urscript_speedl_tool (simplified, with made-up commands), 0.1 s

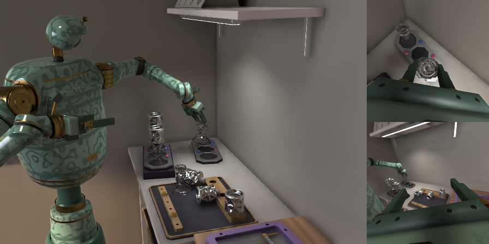R -256 324 1087, 75 9 66, 66 -12 -74, 110. L 72 579 1883, 41 83 37, 67 0 -74, 47. Base. Camera 784, -1 30 95, 100 3 0

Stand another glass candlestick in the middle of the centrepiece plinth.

right: speedl(in_tool([0.000, 0.000, 0.000, 0.00, 0.00, 0.00]), a=5)
right: rq_move(0)
left: speedl(in_tool([0.016, -0.067, 0.154, 0.18, 0.01, -0.22]), a=5)
left: rq_move(171)
set_base([0.000, 0.000, 0.00])
